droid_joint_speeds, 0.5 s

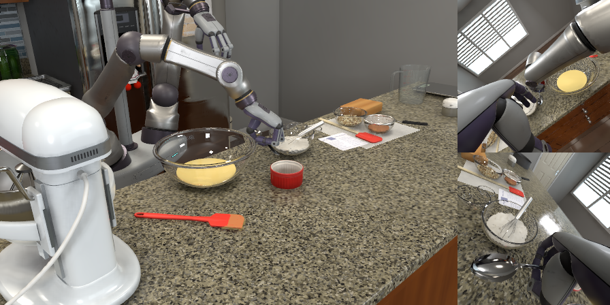R joints -20 40 81 -29 37 14, 636 -104 47, -8 -5 -100, 93 35 -9, 0, tips 17 43 112, 23 54 113, 6 32 94, -11 29 93. L joints -55 11 96 -35 61 41, 392 -2 276, 0 0 -100, -93 37 0, 85, tips 17 -1 137, 27 -102 138, 5 -103 138, -16 -103 134. Camera 1148 -1169 542, -47 79 -39, 87 50 -4

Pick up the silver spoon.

[-0.09, -0.16, -0.13, -0.10, 0.26, 0.16, 1.00, 0.000, 0.000, 0.000, 0.000, 0.000, 0.000, 0.000, -0.006, -0.003, 0.000, 0.000, 0.002, 0.01, -0.01, 0.01, 0.01, -0.03, -0.02, 0.58, 0.000, -0.033, 0.000, -0.003, 0.036, 0.001, 0.000, 0.038, 0.000, 0.003, 0.038, 0.000]
